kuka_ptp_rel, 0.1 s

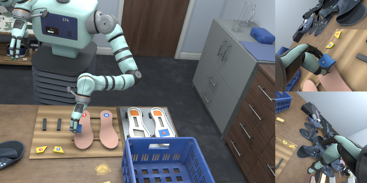R joints 136 47 -98 101 -111 84 -122, 496 -15 411, 0 0 -100, 100 0 0, 81, tips 13 -10 103, 18 89 104, 3 90 105. L joints 33 43 -31 111 54 -95 75, 512 207 82, 0 -1 -100, -100 1 0, 41, tips 12 -11 105, 18 -64 105, 3 -65 105. Torso joints 241. Base. Camera 1394 432 961, -81 2 -58, -9 98 16

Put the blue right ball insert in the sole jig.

L: PTP_REL {A1 -2.78, A2 3.27, A3 2.08, A4 1.14, A5 0.99, A6 2.91, A7 -2.25}
L: GRIP(26.6)
